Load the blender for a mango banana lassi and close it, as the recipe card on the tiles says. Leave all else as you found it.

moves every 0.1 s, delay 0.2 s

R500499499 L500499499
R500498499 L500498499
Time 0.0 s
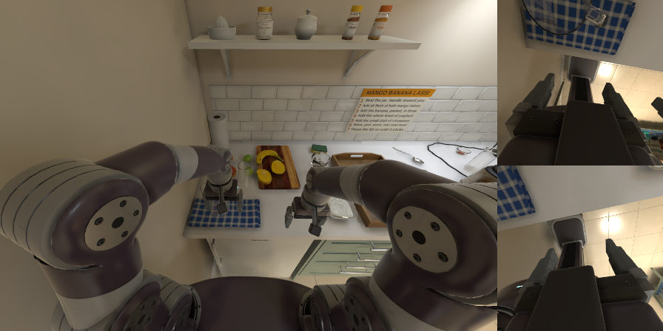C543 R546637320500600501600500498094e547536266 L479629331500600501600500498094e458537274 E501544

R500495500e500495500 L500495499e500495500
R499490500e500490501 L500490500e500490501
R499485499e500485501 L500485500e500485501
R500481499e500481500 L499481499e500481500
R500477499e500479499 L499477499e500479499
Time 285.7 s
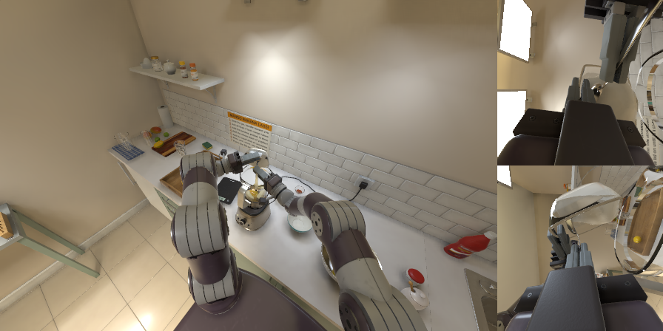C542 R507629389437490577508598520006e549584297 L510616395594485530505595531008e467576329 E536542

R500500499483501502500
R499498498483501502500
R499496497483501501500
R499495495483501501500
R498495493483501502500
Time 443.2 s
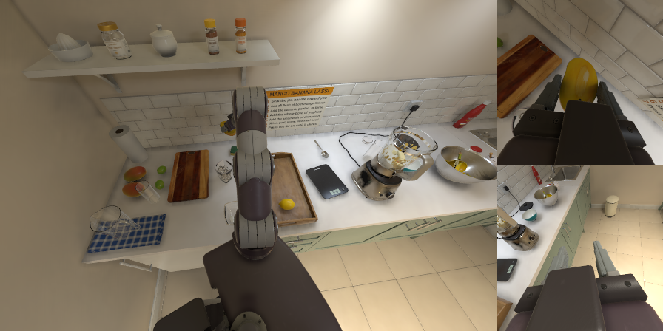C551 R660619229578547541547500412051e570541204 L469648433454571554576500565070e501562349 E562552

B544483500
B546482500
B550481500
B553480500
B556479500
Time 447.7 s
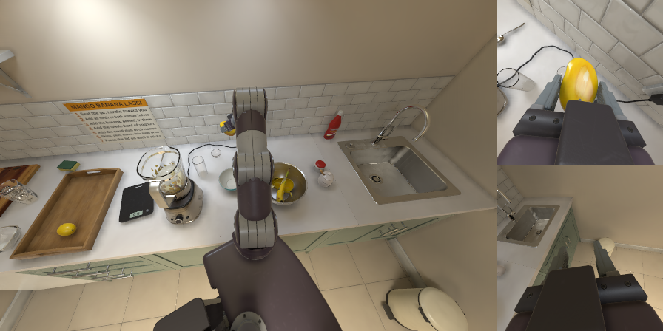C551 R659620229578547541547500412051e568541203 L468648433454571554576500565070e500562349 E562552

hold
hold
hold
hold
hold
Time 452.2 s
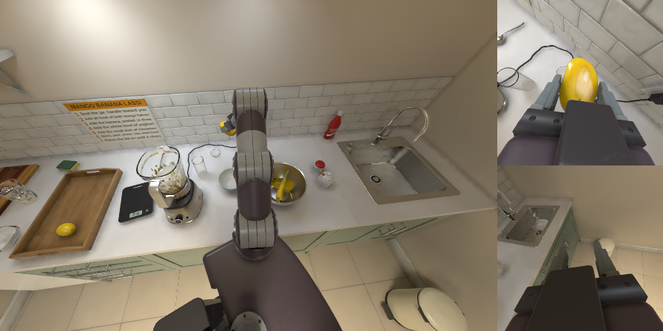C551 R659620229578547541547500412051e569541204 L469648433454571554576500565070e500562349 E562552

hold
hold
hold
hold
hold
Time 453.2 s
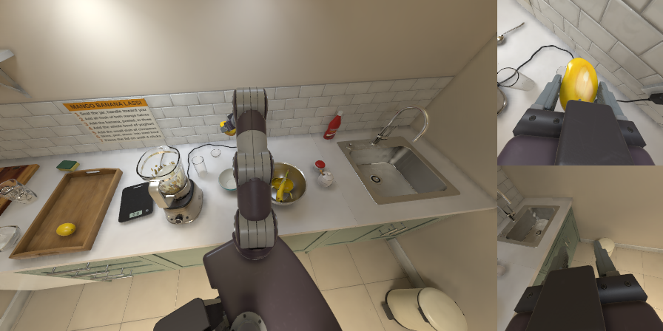C551 R659620229578547541547500412051e569541204 L469648433454571554576500565070e500562349 E562552

hold
hold
hold
hold
hold
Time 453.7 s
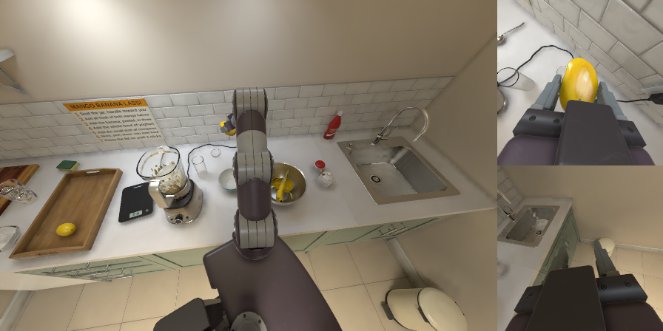C551 R659620229578547541547500412051e569541204 L469648433454571554576500565070e500562349 E562552

hold
hold
hold
hold
hold
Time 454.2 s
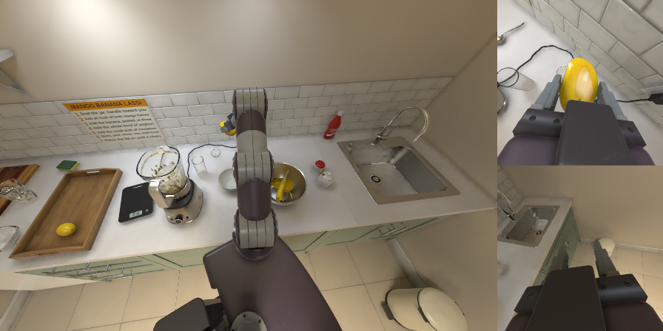C551 R659620229578547541547500412051e569541204 L469648433454571554576500565070e500562349 E562552

hold
L519505485498506500500
L538511471495512499500
L545511465494514499500
L546512464494514499500
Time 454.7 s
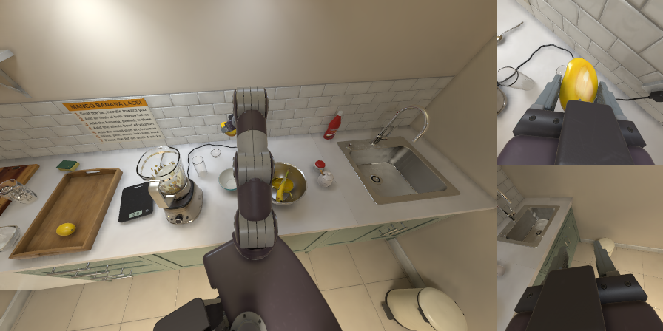C551 R660619229578547541547500412051e569541203 L472650431456572554578501562070e502561348 E562552

L545514465494514499500
L544514465494515498500
L543513464494515498500
L544513463494515498500
L544513462494515498500
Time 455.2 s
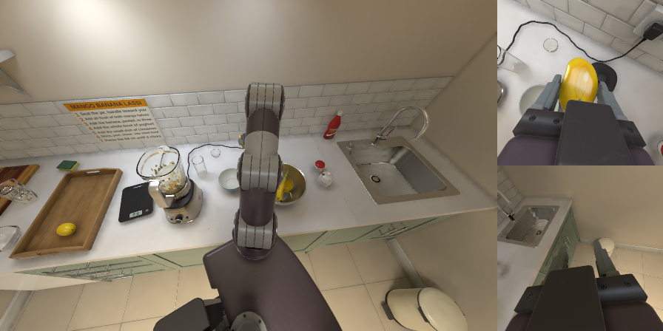C551 R659620229578547541547500412051e569541204 L497657413472578557592504539070e509555340 E562552

L544512461494515498500
L543512462494516498500
L542513462494516497500
L540514462494517497500
L537515464493518498500
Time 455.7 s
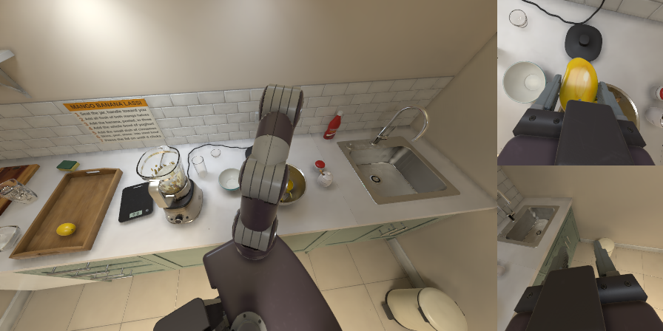C551 R659620229578547541547500412051e569541204 L523665392492585553600504508070e520553331 E562552

L528518472493517499500
L518521481494516499500
L509524489497510499500
L504528493
L503530494
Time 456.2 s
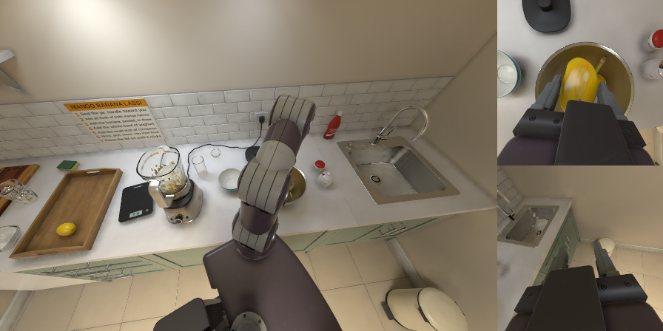C551 R659620229578547541547500412051e569541204 L538674378508590544598501479070e523558329 E562552

L503529494
L502523496
L500517498
L499508499
hold
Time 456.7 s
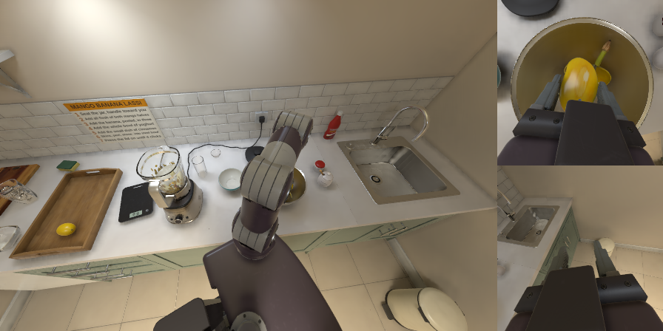C551 R659620229578547541547500412051e569541204 L541691375510590543597501477070e527572334 E562552

L499499499
hold
hold
hold
hold
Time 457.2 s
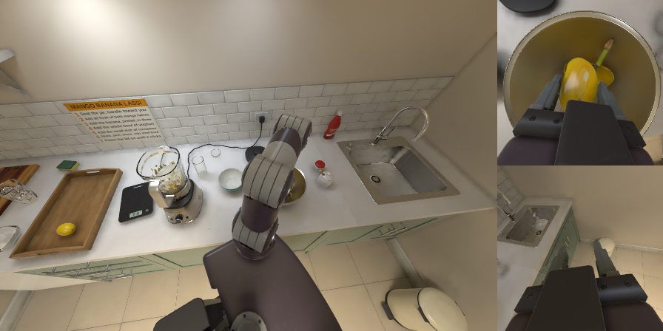C551 R659620229578547541547500412051e569541204 L541692375510590543597500477070e528573335 E562552

L499499500
hold
hold
hold
hold
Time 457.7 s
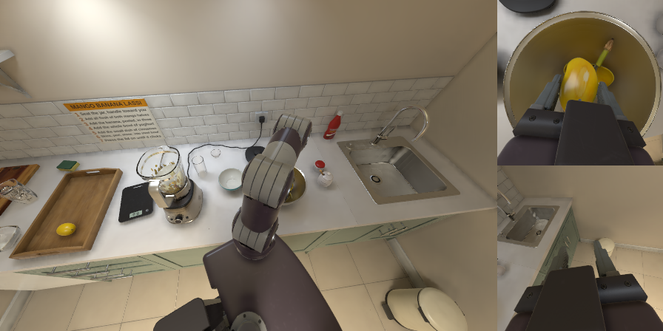C551 R659620229578547541547500412051e569541204 L540692376510590543597500477070e528573335 E562552

L499502500
L499504501
L500504501
L500504500
L500504500
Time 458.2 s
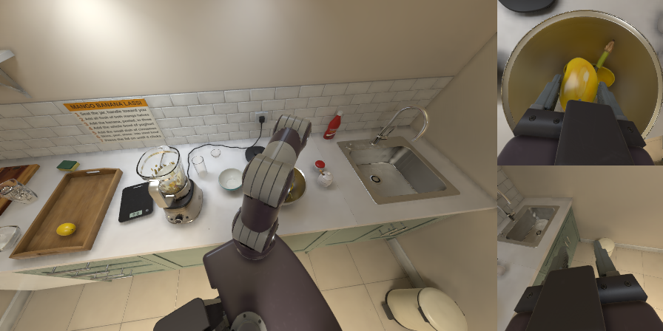C551 R659620229578547541547500412051e569541204 L540693376510590543597500477070e528574336 E562552

L499504500
L499504500
L500504500
L500504500
L499503500
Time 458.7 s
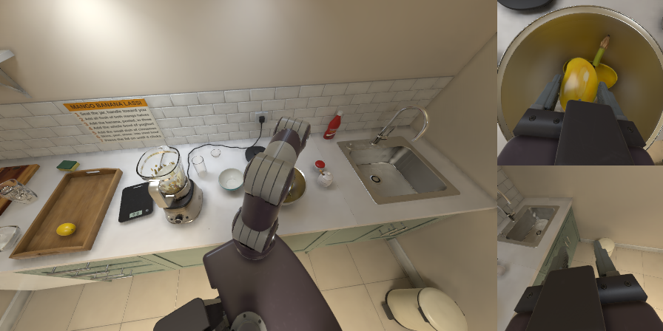C551 R659620229578547541547500412051e569541204 L541696377510590543597500477070e528577337 E562552

L499502500
hold
hold
hold
hold
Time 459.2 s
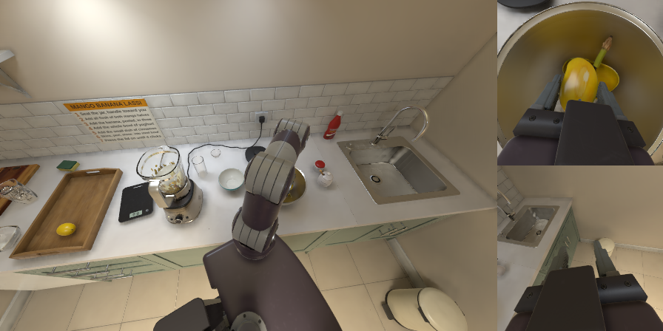C551 R659620229578547541547500412051e569541204 L541698377510590543597500477070e529578338 E562552

hold
hold
hold
hold
hold
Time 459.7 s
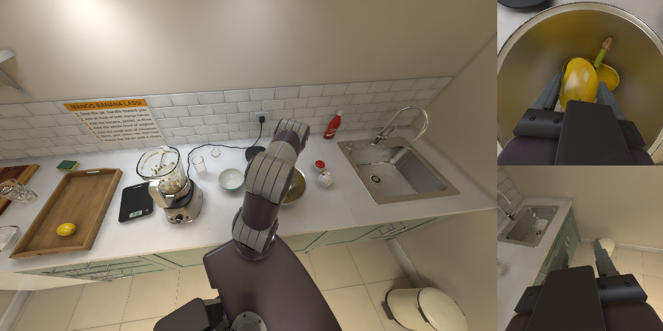C551 R659620229578547541547500412051e569541204 L541698377510590543597500477070e529578338 E562552

hold
hold
hold
hold
hold
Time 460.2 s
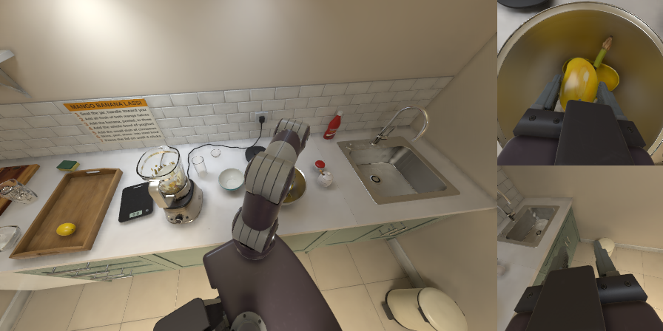C551 R659620229578547541547500412051e569541204 L541698377510590543597500477070e529578338 E562552

hold
hold
hold
hold
hold
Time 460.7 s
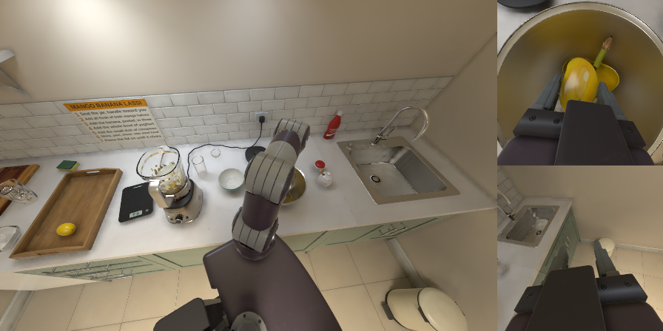C551 R659620229578547541547500412051e569541204 L541698377510590543597500477070e529578338 E562552

hold
hold
hold
hold
hold
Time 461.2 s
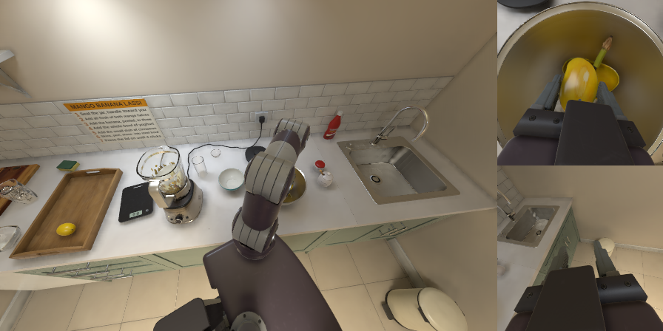C551 R659620229578547541547500412051e569541204 L541698377510590543597500477070e529578338 E562552

hold
hold
hold
hold
hold
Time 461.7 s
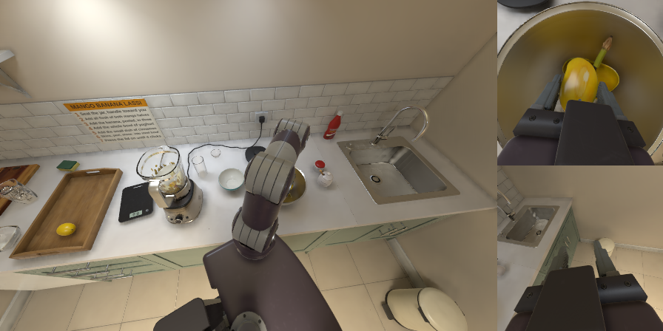C551 R659620229578547541547500412051e569541204 L541698377510590543597500477070e529578338 E562552

hold
hold
hold
hold
hold
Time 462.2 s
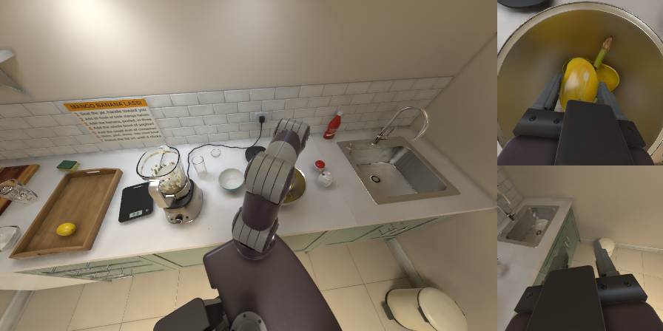C551 R659620229578547541547500412051e569541204 L541698377510590543597500477070e529578338 E562552

hold
hold
hold
hold
hold
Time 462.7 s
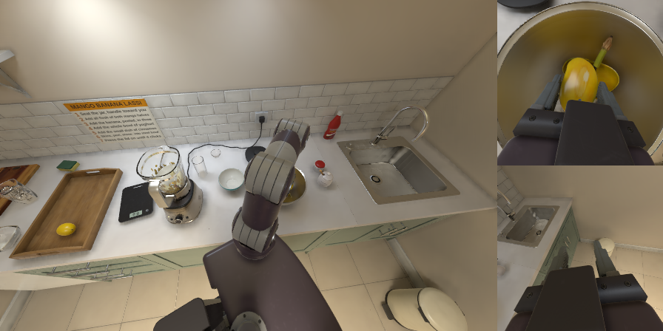C551 R659620229578547541547500412051e569541204 L541698377510590543597500477070e529578338 E562552

L499499500500500500518
hold
L500499499
hold
hold
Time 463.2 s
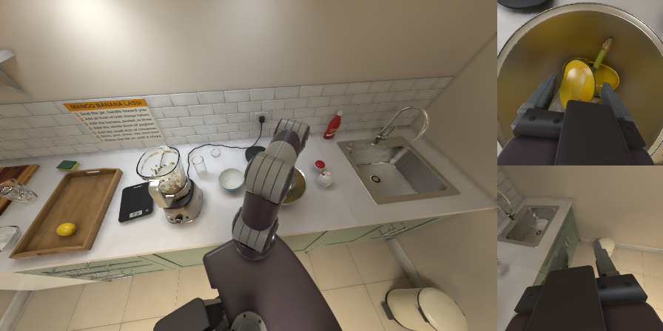C551 R659620229578547541547500412051e569541204 L541698377510590543597500477088e529578338 E562552

hold
L499488499
L499476499
L499471500
L500471502
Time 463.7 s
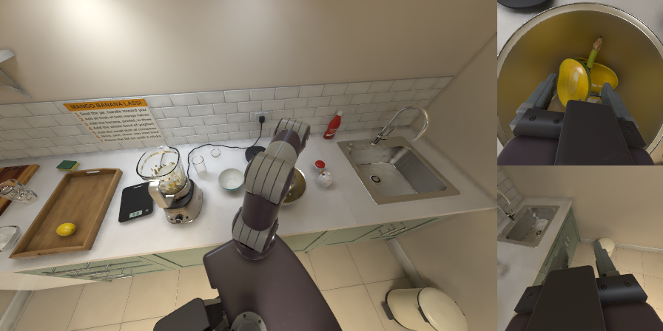C551 R659620229578547541547500412051e569541204 L541695377510590543597500476088e528574336 E562552

L501468507
L502467513500500499496
L498475519502501498500
L492485526504501498495
L485495537506501498500
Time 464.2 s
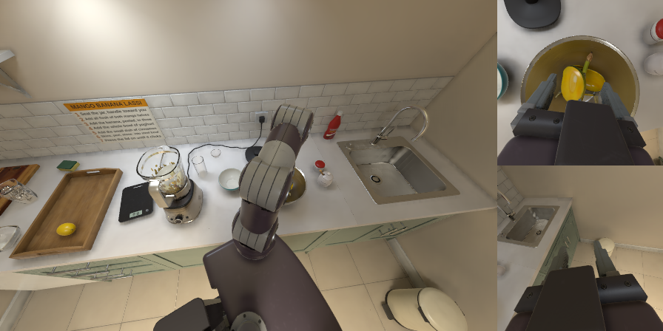C551 R659620229578547541547500412051e569541204 L541680380511590543597500477084e525563332 E562552

L479501546507500498495
L474506548508499498500
L472510547508499499495
L472512546508500499500
L472514545508500499500
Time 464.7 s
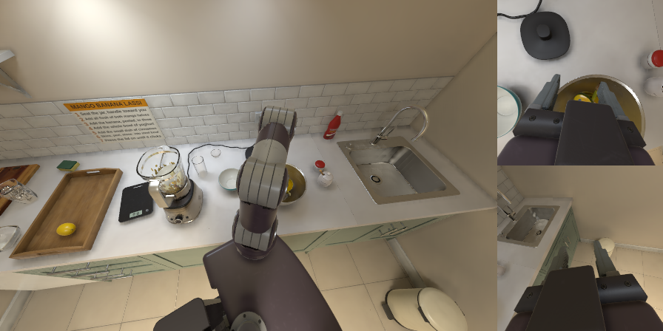C551 R659620229578547541547500412051e569541204 L533678401514584552597499475074e517569337 E562552

L471515543507500500500
L471517542506500500500
L476523539507499498500
L481528534508498497500
L489518519
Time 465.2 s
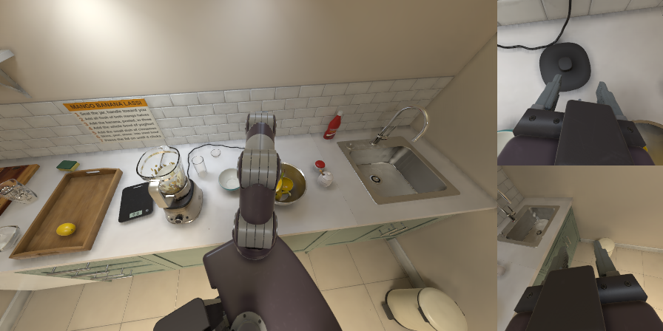C551 R659620229578547541547500412051e569541204 L518687426516577561597501474069e507583352 E562552

L497505505
hold
hold
hold
hold
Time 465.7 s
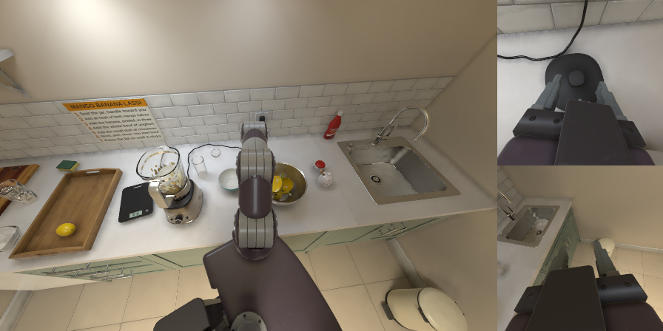C551 R660620229578547541547500412051e569541203 L513695435517573567597500476069e504595357 E562552

hold
hold
L500498498501500500500
L500498498
hold
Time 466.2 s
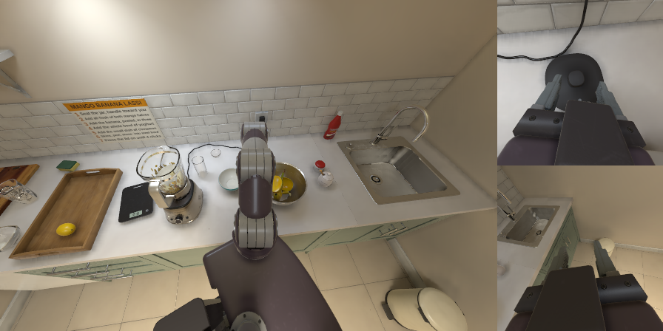C551 R659620229578547541547500412051e569541204 L513695435517572567597500476069e504595357 E562552

hold
hold
hold
hold
hold
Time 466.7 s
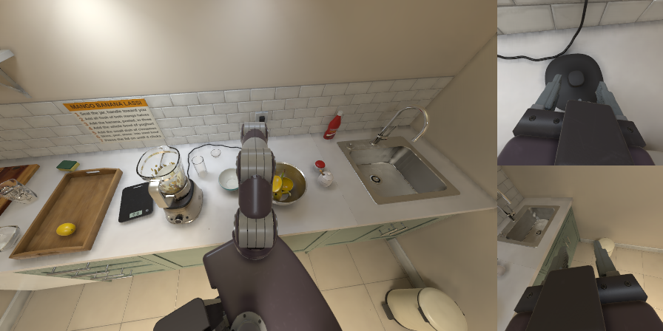C551 R659620229578547541547500412051e569541204 L513695435516572567597500476069e504595357 E562552

hold
hold
hold
hold
hold
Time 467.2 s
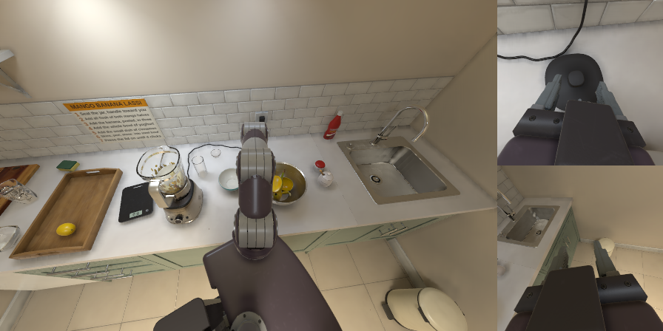C551 R659620229578547541547500412051e569541204 L513695435516572567597500476069e504595357 E562552

hold
hold
hold
hold
hold
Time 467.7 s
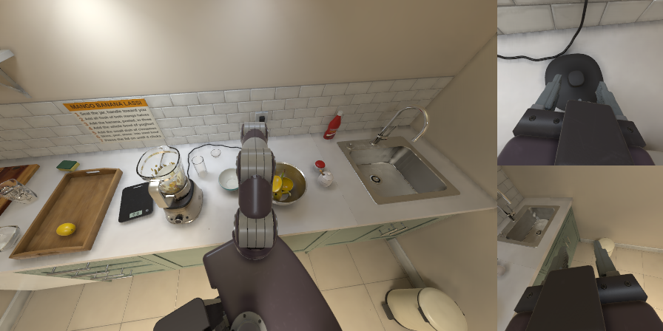C551 R659620229578547541547500412051e569541204 L513695435516572567597500476069e504595357 E562552

hold
hold
hold
hold
hold
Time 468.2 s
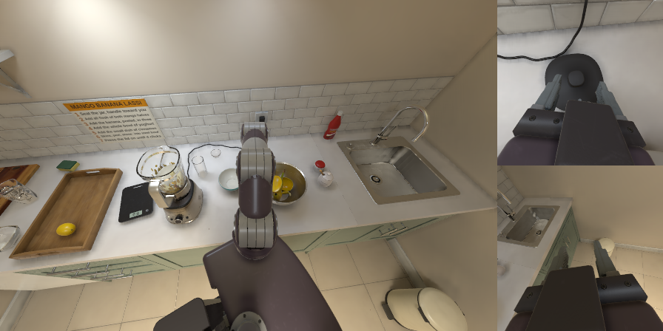C551 R659620229578547541547500412051e569541204 L513695435516572567597500476069e504595357 E562552

hold
hold
hold
hold
hold
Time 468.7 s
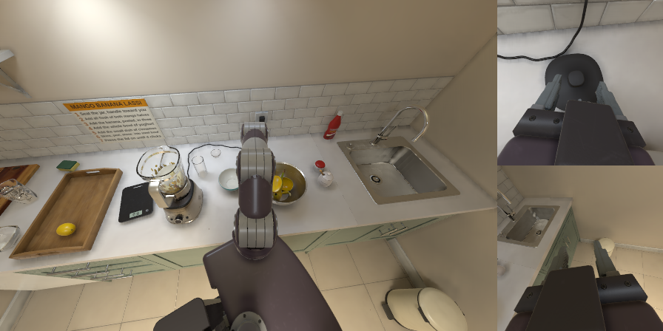C551 R659620229578547541547500412051e569541204 L513695435516572567597500476069e504595357 E562552

hold
L500510509
L500521517500500500494
L500523515
L499520510500500500491
